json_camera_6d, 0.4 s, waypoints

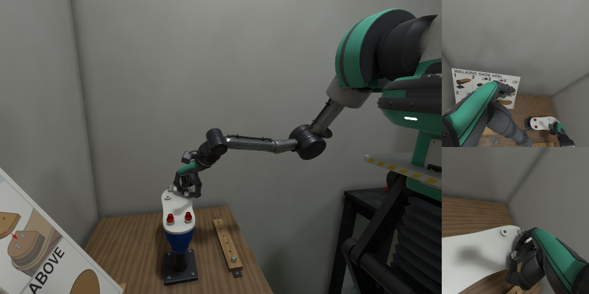R -108 161 700, -1 97 24, -81 -15 56, 15, tips 17 26 106, 18 66 108, 7 45 63, -10 42 56, -22 42 50. L -33 -203 186, -15 48 86, 86 -37 35, 96, tips 15 12 123, 21 -106 124, 4 -106 125, -13 -107 122, -28 -104 102. Base. Camera 494, 2 -97 -24
{"right": {"position": [-0.108, 0.161, 0.700], "rotation": [-0.585, 0.189, -0.789, -0.811, -0.153, 0.565], "gripper": 0.015, "thumb": [0.017, 0.026, 0.106], "index": [0.018, 0.066, 0.108], "middle": [0.007, 0.045, 0.063], "ring": [-0.010, 0.042, 0.056], "little": [-0.022, 0.042, 0.050]}, "left": {"position": [-0.033, -0.203, 0.186], "rotation": [-0.486, -0.795, 0.363, 0.861, -0.367, 0.351], "gripper": 0.096, "thumb": [0.015, 0.012, 0.123], "index": [0.021, -0.106, 0.124], "middle": [0.004, -0.106, 0.125], "ring": [-0.013, -0.107, 0.122], "little": [-0.028, -0.104, 0.102]}, "base": [0.000, 0.000, 0.000]}

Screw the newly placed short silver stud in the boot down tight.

{"right": {"position": [-0.110, 0.161, 0.700], "rotation": [0.275, 0.236, -0.932, -0.961, 0.057, -0.270], "gripper": 0.013, "thumb": [0.017, 0.026, 0.106], "index": [0.018, 0.067, 0.108], "middle": [0.006, 0.043, 0.072], "ring": [-0.010, 0.041, 0.063], "little": [-0.021, 0.040, 0.057]}, "left": {"position": [-0.034, -0.202, 0.186], "rotation": [-0.489, -0.793, 0.364, 0.860, -0.369, 0.353], "gripper": 0.096, "thumb": [0.015, 0.012, 0.123], "index": [0.021, -0.106, 0.124], "middle": [0.004, -0.106, 0.125], "ring": [-0.013, -0.107, 0.122], "little": [-0.028, -0.104, 0.102]}, "base": [0.000, 0.000, 0.000]}
